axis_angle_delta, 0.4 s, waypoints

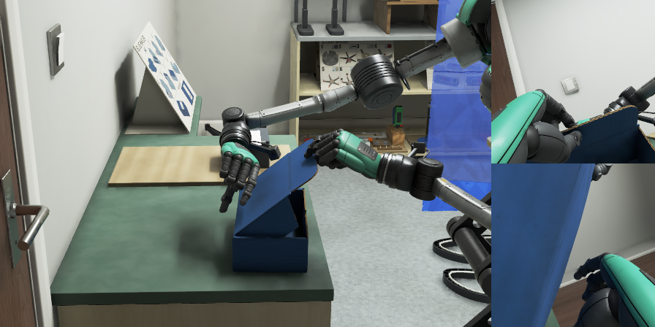R 606 12 98, 30 62 -72, -42 77 49, 54, tips 15 0 125, 15 94 125, 6 44 74, -10 40 66, -22 39 59. L 451 -3 181, 78 -42 -46, -50 0 -86, 0, tips 16 -48 121, 16 -59 124, 7 -45 63, -10 -43 56, -22 -42 51. Base. Camera 592 1365 682, -1 -94 -35, -100 1 -1

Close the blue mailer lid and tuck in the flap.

right position: -1.0 0.0 -0.8; rotation: 0.55 0.31 -0.77 4.1; gripper: 5.4; thumb: 0.0 0.0 0.0; index: 0.0 0.0 0.0; middle: 0.0 0.1 -0.1; ring: 0.0 -0.1 -0.1; little: 0.0 0.0 0.0
left position: 0.2 -0.1 -2.9; rotation: -0.10 -0.96 -0.25 16.7; thumb: 0.3 -2.6 -1.6; index: 0.6 3.1 -1.7; middle: 0.0 0.1 0.1; ring: 0.0 0.0 0.0; little: 0.0 0.0 0.0
base: 0.0 0.0 0.0
